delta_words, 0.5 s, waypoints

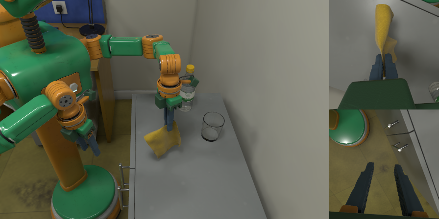R -192 596 440, 11 99 8, 89 -7 -45, 36. L 40 589 536, 4 100 -7, -51 8 86, 3. Camera 738, 3 69 72, 100 -5 0

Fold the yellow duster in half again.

R right 0 tipaway 0 L right 53 down 2 near 86 tipnear 10 tipright 7 close 3
